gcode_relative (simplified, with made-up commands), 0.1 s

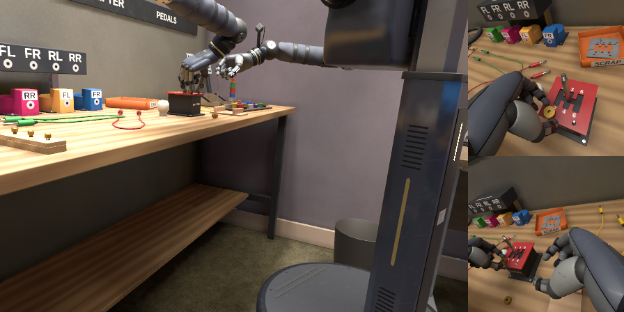R 562 40 894, -33 75 -58, 91 41 1, 17, tips 15 24 125, 15 69 126, 6 43 74, -10 41 66, -21 39 59. L 523 207 839, 32 -13 -94, -38 -92 0, 15, tips 15 -26 124, 15 -68 125, 6 -44 74, -10 -40 66, -21 -40 59. Base. Camera -369 846 882, 71 -67 -22, -67 -74 7

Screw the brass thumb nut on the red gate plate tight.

T1 G91 G1 X0.0 Y0.0 Z0.0 A0.0 B0.0 C0.0 S17.6
T2 G91 G1 X0.0 Y0.0 Z0.0 A0.0 B0.0 C0.0 S13.9
T2 M100 (thumb) -0.2 -1.8 0.0
T2 M100 (index) 0.0 1.4 0.0
